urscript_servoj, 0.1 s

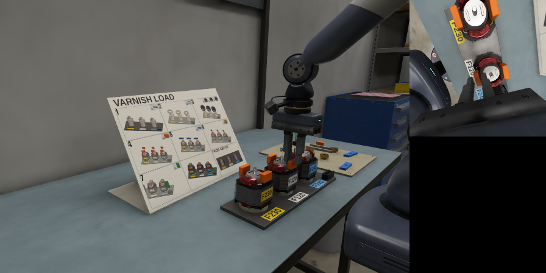R joints -12 13 120 0 47 102, 334 60 103, 1 0 -100, 100 0 1, 19. Torso joints 529. Base. Camera 8 691 331, 70 -67 -25, -70 -72 0
servoj([-0.2115, 0.2276, 2.0936, 0.0041, 0.8135, 1.7779])
rq_move(211)
set_torso([0.529])
set_base([0.000, 0.000, 0.0000])

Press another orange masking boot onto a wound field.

servoj([-0.2086, 0.2240, 2.0899, 0.0032, 0.8221, 1.7757])
rq_move(195)
set_base([0.000, 0.000, -0.0001])
